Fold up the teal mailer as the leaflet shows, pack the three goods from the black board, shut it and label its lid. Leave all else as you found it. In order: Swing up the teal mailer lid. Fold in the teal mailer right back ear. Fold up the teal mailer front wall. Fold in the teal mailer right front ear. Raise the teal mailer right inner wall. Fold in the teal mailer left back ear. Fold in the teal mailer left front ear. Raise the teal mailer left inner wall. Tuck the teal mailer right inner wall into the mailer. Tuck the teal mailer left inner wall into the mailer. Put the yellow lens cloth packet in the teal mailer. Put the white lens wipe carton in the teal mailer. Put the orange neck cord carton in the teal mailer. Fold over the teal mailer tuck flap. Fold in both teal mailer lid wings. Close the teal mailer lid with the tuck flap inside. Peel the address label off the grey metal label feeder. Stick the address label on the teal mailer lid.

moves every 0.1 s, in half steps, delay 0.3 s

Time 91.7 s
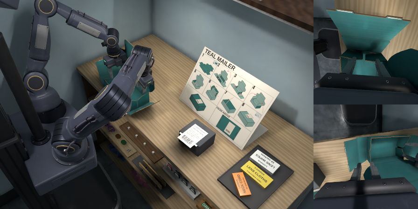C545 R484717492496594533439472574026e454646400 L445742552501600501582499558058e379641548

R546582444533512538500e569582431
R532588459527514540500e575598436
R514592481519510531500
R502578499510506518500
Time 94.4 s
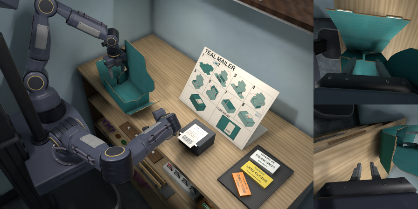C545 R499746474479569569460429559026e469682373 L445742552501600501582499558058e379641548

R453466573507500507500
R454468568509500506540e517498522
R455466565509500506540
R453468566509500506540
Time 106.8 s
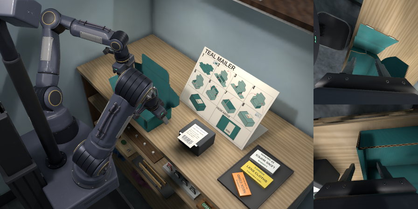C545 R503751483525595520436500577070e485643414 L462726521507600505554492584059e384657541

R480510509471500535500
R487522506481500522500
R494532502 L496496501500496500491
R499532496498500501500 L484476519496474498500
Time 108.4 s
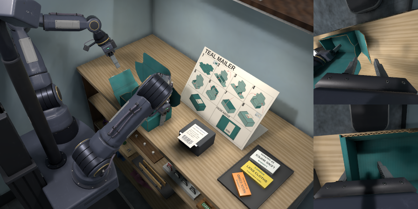C545 R497759486489599493436498577069e497656426 L448720545545588482461537584050e348654531

L505578497473492492500
L508550490
L502524492497500499500
L499506496
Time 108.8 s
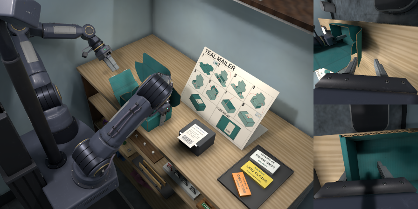C545 R497759486489599493436499577069e497656426 L445736550559571461455568557050e342673544

L499502498500500500500
hold
hold
hold
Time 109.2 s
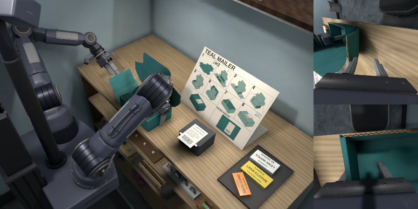C545 R497759486489599493436498577069e497656426 L446741549560569460455571554050e342675546

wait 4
R499512498 L526486475495498496510e507508507
L553476449489498491520
L559472438488498489500
L553474439488500489500
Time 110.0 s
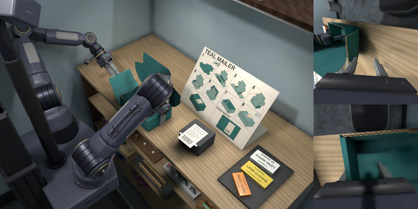C545 R497759486489599493436498577069e497657426 L447741548560569460455571554050e342675546

L547486441489500491500
L543496446489500491500
L541500450490500490500
L539502451492500491500
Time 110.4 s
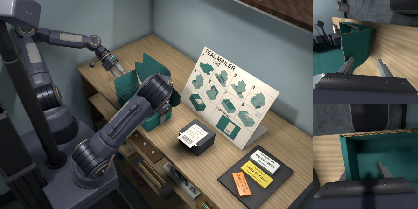C545 R497759486489599493436498577069e497657426 L459736535565560454460579547070e348677550

L528506464494500495500
L517508476
L514510481
L514510481504500502497
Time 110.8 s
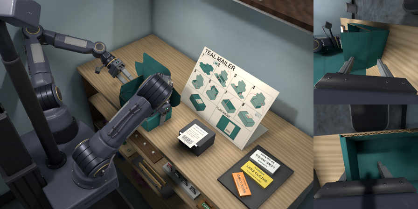C545 R497759486489599493436498577069e497657426 L468736525569553450465584541069e353682554

L511512485513500513500
L506514488525500522495
L506514488530500526500
L508514487530502526497e563420457
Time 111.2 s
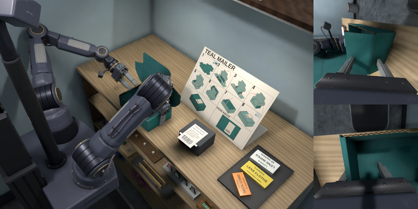C545 R497759486489599493436498577069e497657426 L471739521567556452463582544069e358678554

L506516488530502526500e563430454
L505516489530500523494e564436451
L505518494532496519500e560442449
R499514498 L508520494533494513494e558448446
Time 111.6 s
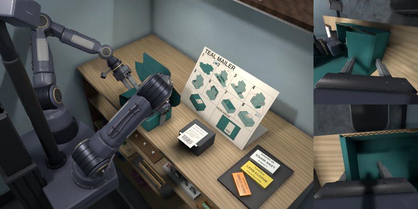C545 R497759486489599493436498577069e497657426 L471742521556575465450564559062e371660544

L508520497534494511500
L508520497533496509493
L507522500533496509500
L509520499533496506495
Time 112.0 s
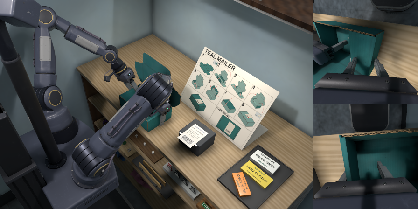C545 R497759486489599493436498577069e497657426 L472745521545589488441539570052e383647531

L509520503534496501500
L511518505534496493495e550488453
L509518506535498491500
L511516505532500490493
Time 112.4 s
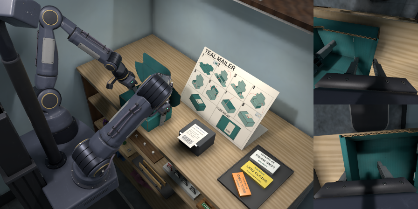C545 R497759486489599493436498577069e497657426 L472748522538591514436515575042e394641519

L506510505519500492500
L506504501504502495493
L501502502
L499500503501500497493
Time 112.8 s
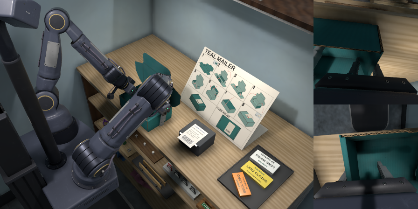C545 R497759486489599493436498577069e497657426 L473751524542583537435499576033e402641513

L499500506
L497498507500498500493
L496498508
L496496508
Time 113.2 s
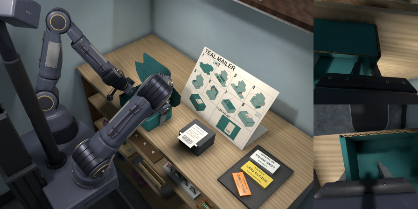C545 R497759486489599493436498577069e497657426 L472751524544582536436500577024e401640513

hold
L496498505504498502493
L498498504
hold
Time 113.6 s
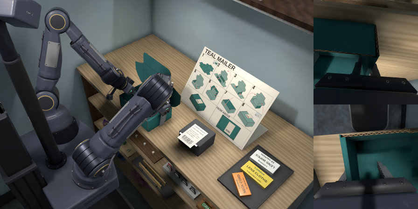C545 R498759486489599493436498577069e497657426 L472751525545582535436502577021e400640513

L498498504504500502493
hold
hold
L500500500503498501494
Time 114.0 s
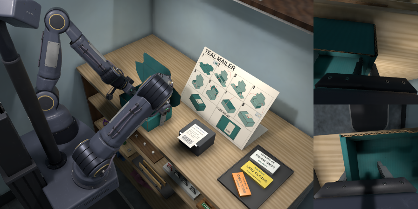C545 R498759486489599493436498577069e497657426 L472751525545582536436502577017e399640513

hold
hold
L502500499501500502496
L502502499
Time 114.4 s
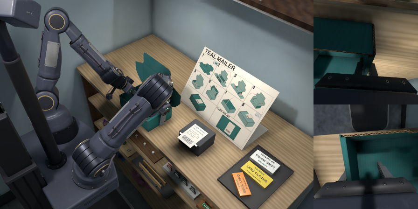C545 R498759486489599493436498577069e497657426 L471751526545582536436501577011e399640513

L502512499
L501524497
L501532497
L501538497
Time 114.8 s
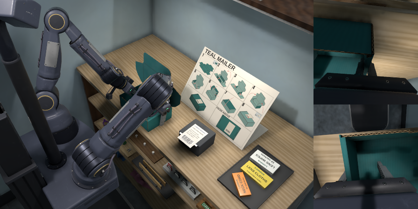C545 R498759486489599493436498577069e497657426 L471751526544582537436500577009e400640513

L501536497498498501500
L501534497
L501528497
L501528497
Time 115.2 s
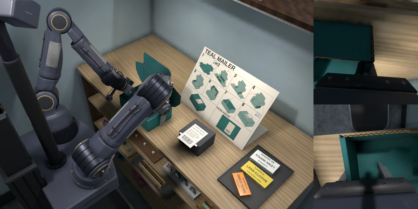C545 R498759486489599494436498577069e497657426 L471754526544582537436500577010e403642515

hold
hold
L502526499
hold
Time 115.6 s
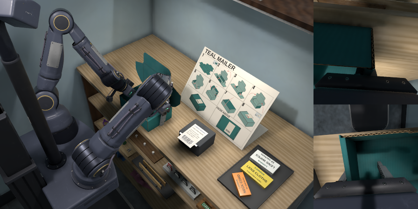C545 R498759486489599494436498577069e497657426 L471755526544582537436500577009e403642515

hold
R498500497 L502526499502498499525
R498484497498500497500 L502522499
R494462492507498485500 L501508497
R492442488516498477500 L498490497499498498500
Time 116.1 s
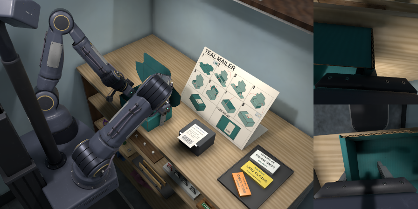C545 R498759486489599494436498577069e497657426 L471755526544582536436500577009e403642515

R490416482513498484500 L495468493490498500500
R494402473504502495500 L493452493483498500500
R515418451499510498500 L491446494477500499500
R538450428499518498500 L489446495474502498500
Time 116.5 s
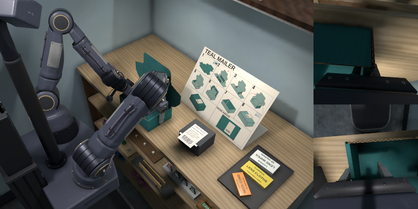C545 R496749484500600500435500576070e489647417 L471754526543584535436501577034e399640514

R556476408500524500500 L485450493474504498500
R566486399499526498500 L481452494476504497500
R573492401499532498500 L472458495480502499500
R578496408499538498500 L465464495485504503500
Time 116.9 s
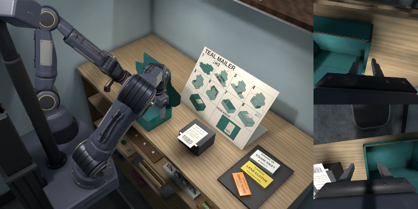C545 R503734469501600501445500583070e482641401 L468741524543589517436517575034e383638515

R586500414498546497500 L459470494486504505500
R590502419498550497500 L458474495486504505500
R591502421498552497500e518510488 L455476495488504503500
R594502418497554495500 L453474496488504503500
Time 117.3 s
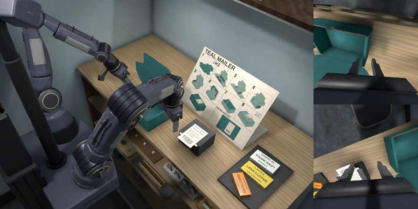C545 R519732451503600500466501594070e478639392 L462733524543590506438525574034e371637513

R595504420497554495500 L453474496486504505500
R594502421499554496500 L453474496486504505500
R592502422499554496500 L453474496486504505500
R591502421498552494500 L453474496488504503500
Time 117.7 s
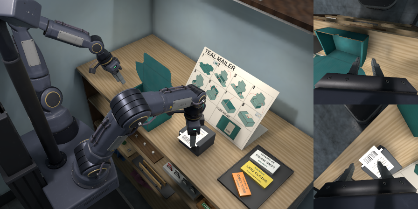C545 R539733433504600497506503600070e483642390 L452728523540591496439530573034e362635506

R595502420497554495500 L452472497488504503500
R592502422498552497500 L454474497486504505500
R587502426499550496500 L456474496486504505500
R577502432499544496500 L461478496489504505500
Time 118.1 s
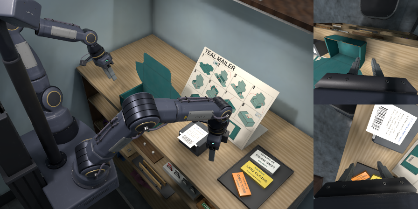C545 R560734415505600494546503589070e491647392 L442722522537592486440536572034e356634498

R550500456498530497500 L472484498
R524500479499514498500 L486494500
L493500500497500499500
R499498498499500498500
